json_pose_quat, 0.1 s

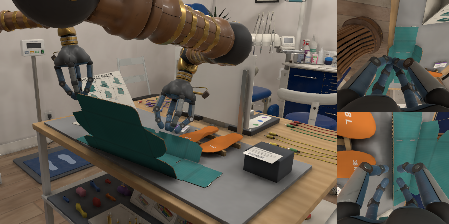R 673 4 924, -43 -2 -90, -67 68 31, 40, tips 0 -30 179, 30 0 179, 0 29 179, -30 0 179. L 481 285 1031, 1 -21 -98, 67 72 -15, 0, tips 0 8 179, 13 -1 180, 0 -10 180, -13 -1 180. Base. Camera -178 -658 1308, 75 59 -29, 63 -78 3
{"right": {"position": [0.673, 0.004, 0.924], "rotation": [0.207, 0.395, -0.892, -0.080], "gripper": 0.040, "thumb": [0.000, -0.030, 0.179], "index": [0.030, 0.000, 0.179], "middle": [0.000, 0.029, 0.179], "ring": [-0.030, 0.000, 0.179]}, "left": {"position": [0.481, 0.285, 1.031], "rotation": [0.042, 0.359, 0.927, -0.095], "gripper": 0.000, "thumb": [0.000, 0.008, 0.179], "index": [0.013, -0.001, 0.180], "middle": [0.000, -0.010, 0.180], "ring": [-0.013, -0.001, 0.180]}, "base": [0.000, 0.000, 0.000]}

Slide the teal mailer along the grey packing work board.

{"right": {"position": [0.664, 0.004, 0.905], "rotation": [0.213, 0.394, -0.891, -0.080], "middle": [0.000, 0.030, 0.179]}, "left": {"position": [0.482, 0.284, 1.030], "rotation": [0.043, 0.359, 0.927, -0.095], "thumb": [0.000, 0.004, 0.177], "index": [0.007, -0.002, 0.176], "middle": [0.001, -0.003, 0.176], "ring": [-0.007, -0.002, 0.176]}}
